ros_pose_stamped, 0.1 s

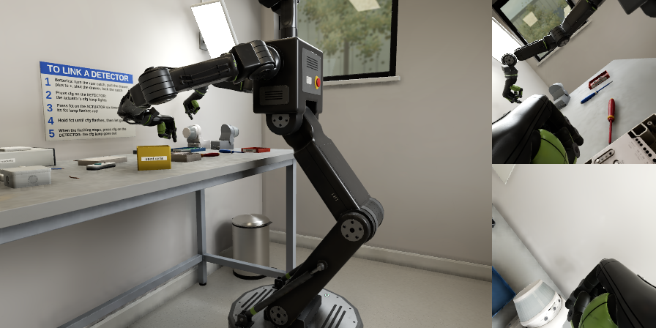R 705 -291 1024, 3 -20 -98, 98 18 0, 0, tips 21 44 81, 17 49 125, 6 43 74, -10 40 66, -22 38 60. L 446 156 928, -6 -51 -86, 9 86 -51, 0, tips 21 -44 80, 18 -47 124, 6 -44 74, -10 -41 66, -22 -39 60. Base. Camera -474 1201 988, 49 -86 -12, -87 -49 -1
right_pose: {position: {x: 0.7046, y: -0.2914, z: 1.0238}, orientation: {x: 0.638, y: 0.763, z: -0.068, w: 0.078}}
right_gripper: {position: 0.0000}
right_thumb: {thumb_x: 0.0214, thumb_y: 0.0441, thumb_z: 0.0806}
right_index: {index_x: 0.0171, index_y: 0.0487, index_z: 0.1246}
right_middle: {middle_x: 0.0059, middle_y: 0.0431, middle_z: 0.0744}
right_ring: {ring_x: -0.0101, ring_y: 0.0399, ring_z: 0.0662}
right_little: {little_x: -0.0222, little_y: 0.0383, little_z: 0.0601}
left_pose: {position: {x: 0.4460, y: 0.1563, z: 0.9283}, orientation: {x: -0.051, y: -0.963, z: 0.264, w: 0.019}}
left_gripper: {position: 0.0000}
left_thumb: {thumb_x: 0.0207, thumb_y: -0.0441, thumb_z: 0.0802}
left_index: {index_x: 0.0176, index_y: -0.0474, index_z: 0.1244}
left_middle: {middle_x: 0.0059, middle_y: -0.0437, middle_z: 0.0743}
left_ring: {ring_x: -0.0101, ring_y: -0.0406, ring_z: 0.0662}
left_little: {little_x: -0.0220, little_y: -0.0387, little_z: 0.0597}
base: {forward: 0.0000, left: 0.0000, turn_left: 0.000}

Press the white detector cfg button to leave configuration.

right_pose: {position: {x: 0.7049, y: -0.2915, z: 1.0237}, orientation: {x: 0.638, y: 0.763, z: -0.068, w: 0.078}}
right_thumb: {thumb_x: 0.0214, thumb_y: 0.0442, thumb_z: 0.0807}
right_index: {index_x: 0.0170, index_y: 0.0475, index_z: 0.1246}
right_middle: {middle_x: 0.0060, middle_y: 0.0435, middle_z: 0.0751}
right_ring: {ring_x: -0.0102, ring_y: 0.0398, ring_z: 0.0666}
right_little: {little_x: -0.0221, little_y: 0.0383, little_z: 0.0602}
left_pose: {position: {x: 0.4462, y: 0.1563, z: 0.9280}, orientation: {x: -0.051, y: -0.963, z: 0.264, w: 0.019}}
left_thumb: {thumb_x: 0.0207, thumb_y: -0.0442, thumb_z: 0.0802}
left_index: {index_x: 0.0171, index_y: -0.0476, index_z: 0.1243}
left_middle: {middle_x: 0.0058, middle_y: -0.0438, middle_z: 0.0750}
left_little: {little_x: -0.0217, little_y: -0.0388, little_z: 0.0598}
